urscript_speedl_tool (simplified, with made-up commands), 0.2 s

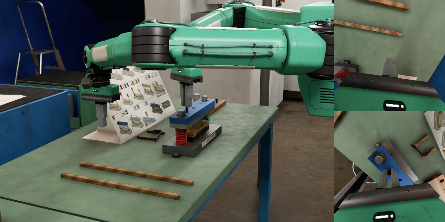R 54 356 1403, -1 100 0, -57 0 82, 12. L -211 392 1320, 0 100 0, -90 0 44, 0. Base. Camera 513, -1 26 96, 100 3 0

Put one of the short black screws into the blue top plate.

right: speedl(in_tool([0.000, 0.000, 0.046, 0.00, 0.00, 0.00]), a=5)
right: rq_move(255)
left: speedl(in_tool([0.000, 0.000, 0.000, 0.00, 0.00, 0.00]), a=5)
left: rq_move(255)
set_base([0.000, 0.000, 0.00])
